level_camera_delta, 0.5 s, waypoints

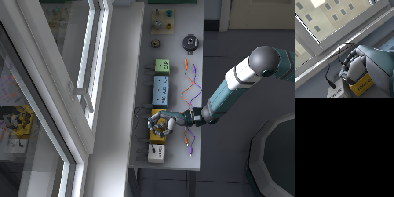R -107 1692 799, -69 16 -70, -72 -10 69, 0, tips 17 37 105, 19 55 107, 7 45 63. Camera 1766, -6 87 49, 100 7 0

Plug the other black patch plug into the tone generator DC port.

R504510501505500500500t502513494i503487492m500500500
